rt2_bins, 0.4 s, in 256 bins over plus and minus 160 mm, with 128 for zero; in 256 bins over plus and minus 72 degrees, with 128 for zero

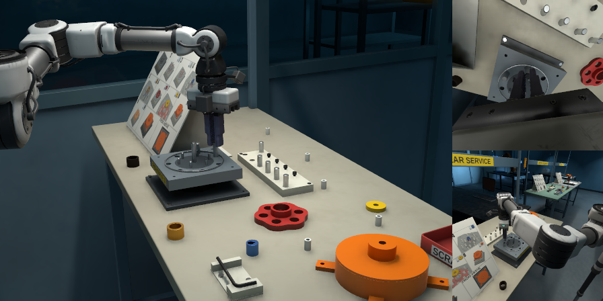R 689 138 103, 2 -2 -100, 57 -82 3, 11. Base. Camera 266 -966 490, 36 87 -33, 92 -39 -3

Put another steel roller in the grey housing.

0 128 128 122 128 128 128 240 128 128 128
